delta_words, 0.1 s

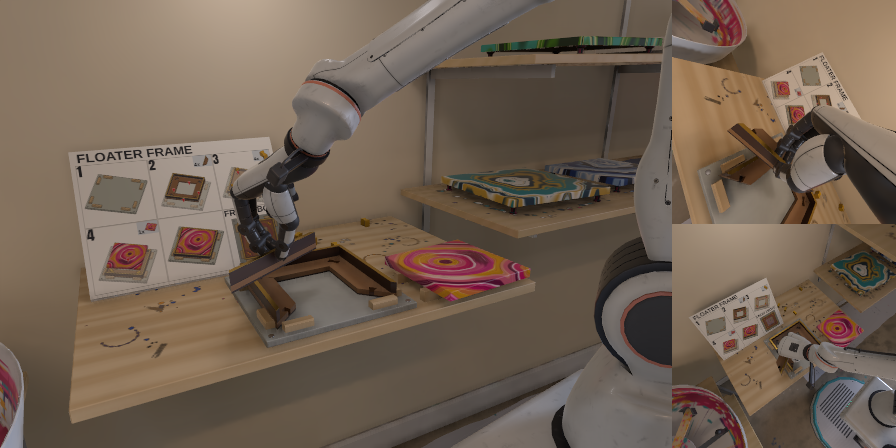R -107 275 744, 8 96 25, -84 -7 54, 3, tips 22 56 175, 33 80 177, 9 81 177, -14 61 79, -31 60 72. Base. Camera 1240, -1 30 95, 100 2 0

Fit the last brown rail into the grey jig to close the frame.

R right 37 down 2 near 8 cw 12 tipright 1 close 3t501514495i498491497m499493497r500500500l501500500
